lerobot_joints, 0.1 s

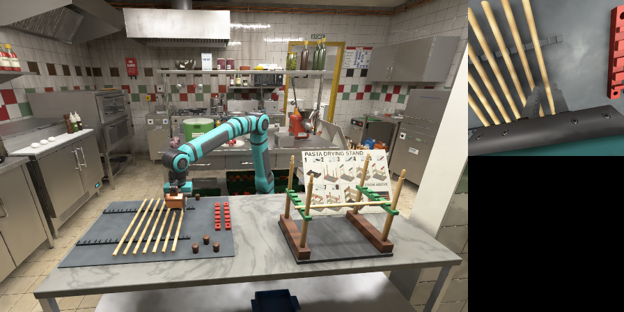R joints 66 10 92 0 78 -46, 345 -635 64, -1 0 -100, 34 94 -1, 23. Base. Camera 1146 -753 589, -85 40 -34, 42 91 0
{"j1.pos": 65.8, "j2.pos": 9.9, "j3.pos": 91.9, "j4.pos": -0.4, "j5.pos": 78.1, "j6.pos": -45.7, "grip.pos": 21, "forward.pos": 0.0, "left.pos": 0.0, "turn_left.pos": 0.0}

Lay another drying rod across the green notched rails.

{"j1.pos": 65.8, "j2.pos": 10.1, "j3.pos": 93.2, "j4.pos": -0.5, "j5.pos": 76.5, "j6.pos": -45.7, "grip.pos": 21, "forward.pos": 0.0, "left.pos": 0.0, "turn_left.pos": 0.0}
